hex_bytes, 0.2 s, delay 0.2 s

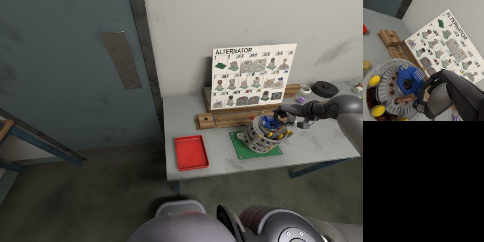R 404 450 319, 2 100 -5, -26 5 96, 3, tips 15 27 90, 15 49 90, 6 36 60, -8 34 53. Base. Head -6 54. Camera 615, 0 81 58, 100 0 0

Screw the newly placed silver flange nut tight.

7FE7FB8017F982FD12FFF7FF7FB8087F980E8078008017EE8008007F0800800800800800
